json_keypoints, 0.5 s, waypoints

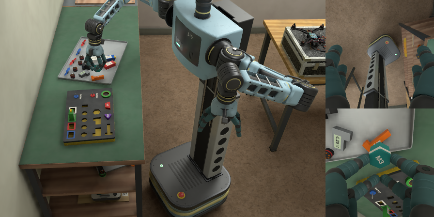R 408 -373 946, 11 10 -99, -68 74 0, 26, tips 19 -21 131, 19 22 131, -19 8 127, -19 -8 127. L 235 421 1174, 0 0 -100, 80 -60 0, 112, tips 19 66 131, 19 -66 131, -19 -66 131, -19 66 131. Base. Camera 821 1028 2046, -36 -62 -70, -88 48 3
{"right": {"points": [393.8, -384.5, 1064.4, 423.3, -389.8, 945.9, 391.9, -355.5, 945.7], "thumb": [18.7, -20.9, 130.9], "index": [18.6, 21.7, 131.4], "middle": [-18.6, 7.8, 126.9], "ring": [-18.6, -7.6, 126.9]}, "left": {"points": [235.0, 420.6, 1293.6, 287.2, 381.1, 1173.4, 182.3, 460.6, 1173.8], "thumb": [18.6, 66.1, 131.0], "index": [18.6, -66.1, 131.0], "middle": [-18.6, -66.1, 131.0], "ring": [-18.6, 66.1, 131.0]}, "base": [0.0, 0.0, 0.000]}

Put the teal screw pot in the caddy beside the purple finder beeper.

{"right": {"points": [482.6, -176.5, 1063.3, 507.6, -177.1, 944.9, 487.1, -152.6, 944.8], "thumb": [18.7, -10.6, 128.0], "index": [18.6, 5.6, 126.3], "middle": [-18.6, 7.3, 126.8], "ring": [-18.6, -7.2, 126.8]}, "left": {"points": [235.4, 421.3, 1293.2, 287.5, 381.7, 1173.0, 182.6, 461.3, 1173.4]}}
